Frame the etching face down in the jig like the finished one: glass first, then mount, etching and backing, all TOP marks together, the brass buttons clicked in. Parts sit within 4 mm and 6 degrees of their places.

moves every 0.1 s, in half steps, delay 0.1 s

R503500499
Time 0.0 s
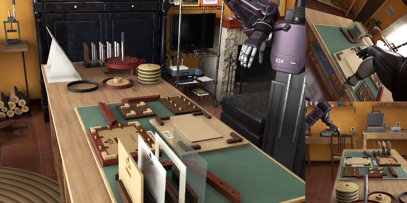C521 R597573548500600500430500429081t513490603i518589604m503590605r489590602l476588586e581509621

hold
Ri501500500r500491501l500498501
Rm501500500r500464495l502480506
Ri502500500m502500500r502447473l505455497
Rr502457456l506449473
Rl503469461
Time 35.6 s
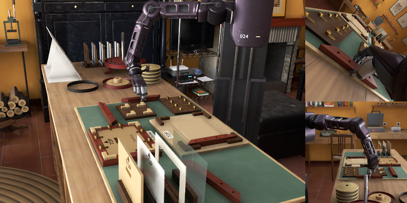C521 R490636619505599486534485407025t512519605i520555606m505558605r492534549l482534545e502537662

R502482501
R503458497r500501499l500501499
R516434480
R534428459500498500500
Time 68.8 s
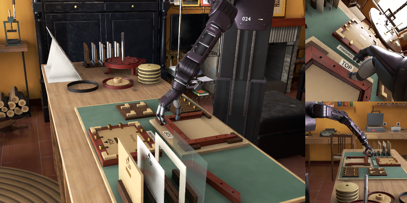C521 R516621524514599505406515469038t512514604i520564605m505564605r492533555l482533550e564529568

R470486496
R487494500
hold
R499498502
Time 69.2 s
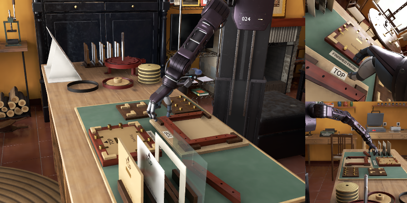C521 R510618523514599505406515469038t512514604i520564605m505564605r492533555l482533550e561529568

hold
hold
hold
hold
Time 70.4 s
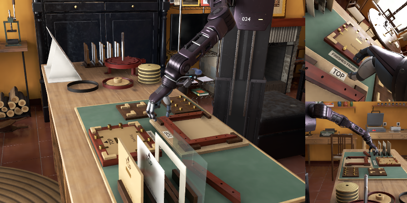C521 R510618523514599505406515469038t512514604i520564605m505564605r492533555l482533550e568538569

Re516542514
Re514544515
Re508544518
R502498501499502502500e504544518
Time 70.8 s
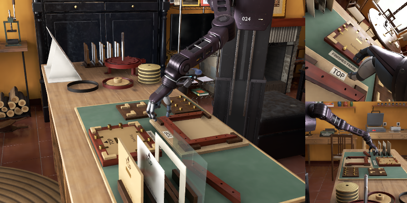C521 R510619523514599505406515469038t512514604i520564605m505564605r492533555l482533550e571547572

Re499544521
Re496544524
Re489544526
Re484542526
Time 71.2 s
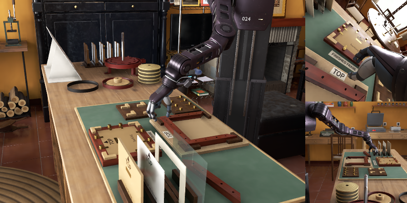C521 R510618523513599505406514470038t512514604i520564605m505564605r492533555l482533550e571556577

Re480540527
Re475536527
Re471532528
hold
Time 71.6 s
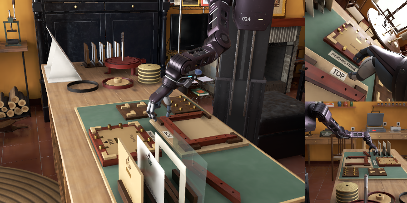C521 R510619523513599505406514470038t512514604i520564605m505564605r492533555l482533550e566563583

hold
hold
hold
R502496501e494504504
R496492499497498501500e492506505
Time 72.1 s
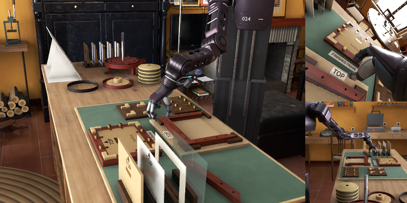C521 R510619523513599505406514470038t512514604i520564605m505564605r492533555l482533550e565564584

R489484494494498504500e489506507
R483472488490498509500e485506507
R479462482487496512500e479508512
R479454475485492514500e473510516
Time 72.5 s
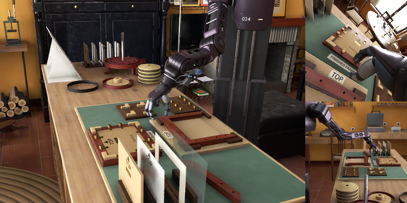C521 R507615521509600501406509468038t512514604i520564605m505564605r492533555l482533550e562565585

R486450469482488515500e470512519
R496448464480484514500e467514522
R508446460481480512500e461510524
R519450460481480510500e453504525
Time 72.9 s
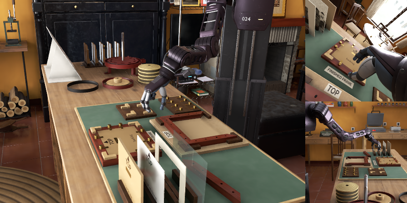C521 R504605514500599489409496460038t512514604i520564605m505564605r492533555l482533550e556568589

R528458463485478507500e444498525
R535476472489478502500e439494527
R535494485494480498500e436488526
R529510502502486494500e436482526
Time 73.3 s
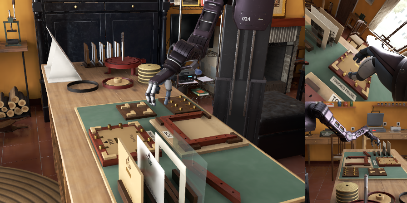C521 R510599506498598480417488446038t512514604i520564605m505564605r492533555l482533550e544566594

R523528519510490491500e436480526
R514544537514494490500e439478529
R507556551519496490500e442478530
R499560563521500488500e449478530
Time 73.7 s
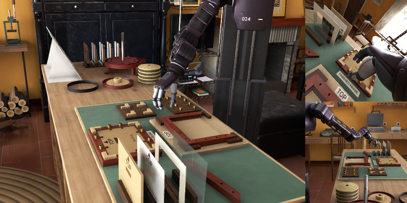C521 R513605511504599487419496442038t512514604i520564605m505564605r492533555l482533550e533562600

R493558568522504491500e454480528
R490554569522508493500e461482524
R488544562519508494500e469484521
R491532550515506495500e479488516
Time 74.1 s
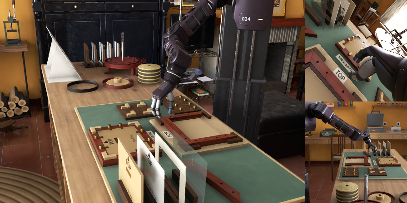C521 R512617525509600502417509445038t512514604i520564605m505564605r492533555l482533550e525559605

R494520534510504497500e486492510
R498510518505502498500
hold
hold
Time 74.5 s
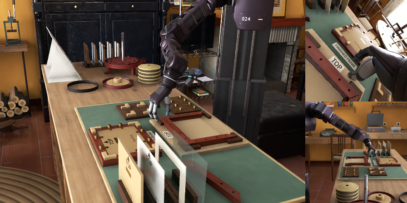C521 R510621531512599507416514447038t512514604i520564605m505564605r492533555l482533550e523558607

hold
hold
R517510506
R528520510
R526518509
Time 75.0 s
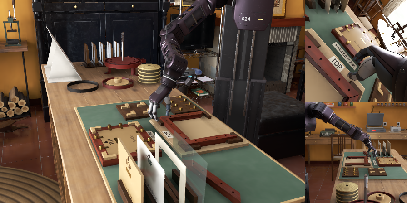C521 R512623531512599507416514447038t512514604i520564605m505564605r492533555l482533550e523559607

hold
hold
hold
hold
B505503500
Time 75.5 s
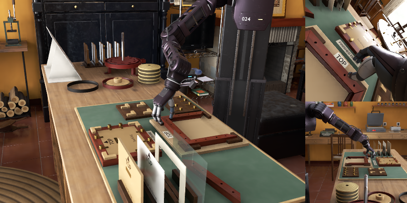C521 R514624532512599507416514447038t512514604i520564605m505564605r492533555l482533550e524560607

B513508500
B524513500
B533518500
R505504493502500501500 B541523499
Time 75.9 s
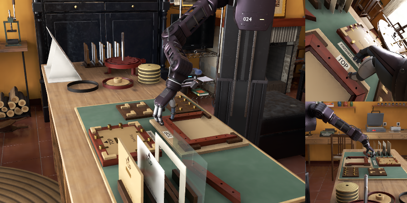C521 R517624525512599507416514447038t512514604i520564605m505564605r492533555l482533550e527560598

B548527499
B553530499
B557532500
B559534500
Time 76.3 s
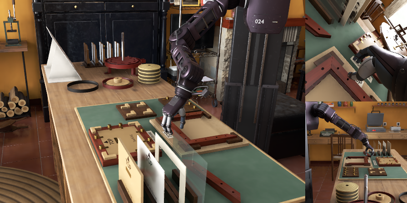C521 R526624499512599507416514448038t512514604i520564605m505564605r492533555l482533550e536560574

B559534500
B559533499
R502498501 B556531499
B551529499
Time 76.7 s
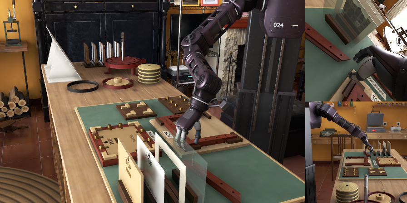C521 R534624475512599508416514448038t512514604i520564605m505564605r492533555l482533550e545560548

B545526500
B539522500
B530516500
B521511499
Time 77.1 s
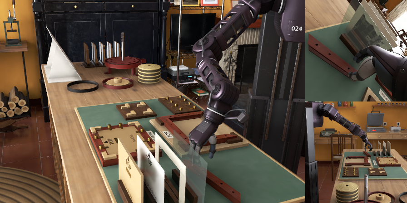C521 R542625453512599508416514448038t512514604i520564605m505564605r492533555l482533550e552560530

B511506500
hold
hold
hold
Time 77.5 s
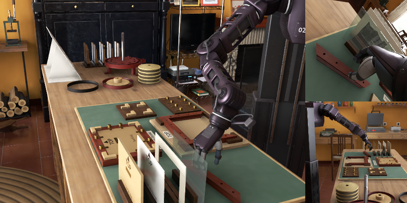C521 R543624451512599508416514448038t512514604i520564605m505564605r492533555l482533550e552560527

hold
hold
hold
hold
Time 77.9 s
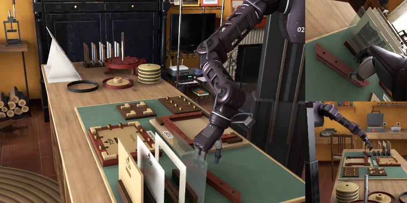C521 R543625451512599508416514448038t512514604i520564605m505564605r492533555l482533550e553560526

hold
R509510503
R514520503
R515524501500498500500
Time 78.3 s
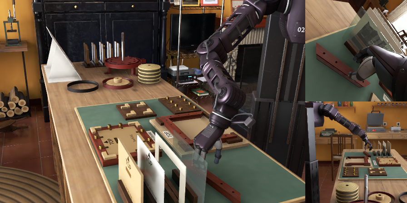C521 R543626451512599507416514448038t512514604i520564605m505564605r492533555l482533550e554561526

R513520500
R508512501
R504506501
hold
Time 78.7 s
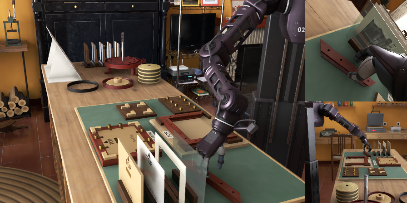C521 R545629451512599508416514447038t512514604i520564605m505564605r492533555l482533550e555562526

hold
hold
R501508503
R501518504499502502500
R501526503
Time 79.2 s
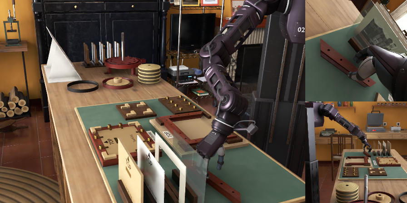C521 R545631451512599508416514447038t512514604i520564605m505564605r492533555l482533550e556563526

R502526501
R502522501
R502514501
R502506501
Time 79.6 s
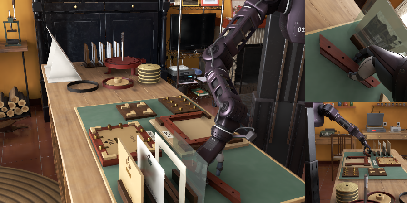C521 R545636451512599507416514448038t512514604i520564605m505564605r492533555l482533550e558565524

hold
hold
Rt500505500i500495500m500495500
hold
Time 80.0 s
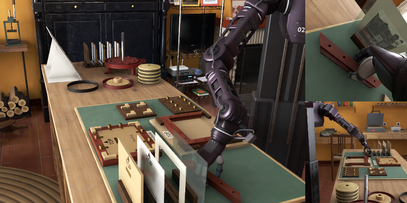C521 R545636451511599507416514448036t512515604i520563605m505563605r492533555l482533550e559565524

Ri500495500m500495500
R502500501t500504500i500495500m500495500
Ri500495500m500495500
Rt500503500i500495500m500495500
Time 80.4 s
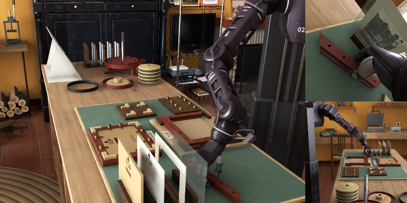C521 R545636451511599507416514448025t512519604i520556606m505556606r492533555l482533550e559565524

Rt501500500i500499500m500499500
Rt501507499i499497499m500498499l500500499
Rt501514497i499495498m500495498r500500498l500500498
Rt501518496i499493498m500493497
Rr500500497l501500498
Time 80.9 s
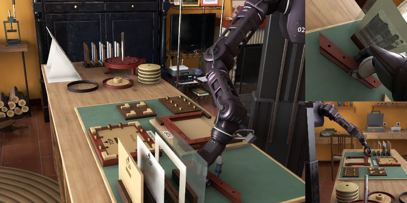C521 R545636451512599507416514448023t513520605i520555605m505555605r492533553l482533548e559565524

Rt501518495i499491498m500492497l501500498
Rr500500498
Rr500500498l500500498
Rr500500498l500500498
hold
Rr500501498l500501498
hold
R501486503
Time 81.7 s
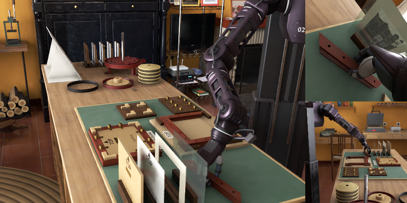C521 R545636451512599507416514448023t513520605i520555605m506555605r492534549l482534544e559565524

R503464503
R505442515500490500500t502518495i499492498r499501499l500501499
R511428540500472500500
R517438570502450501500
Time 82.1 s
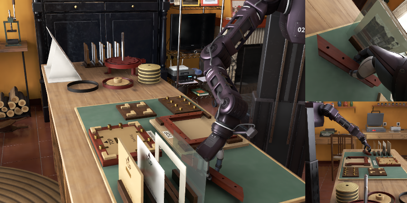C521 R545629453511599508418513444023t512520605i520554606m506555605r492535548l482535543e552562530

R523462591502432501500e423452596
R527486597503420499500e433446591
R526496592504416499500t503518495r500501499e446442580
R525500585504416499500e457442567
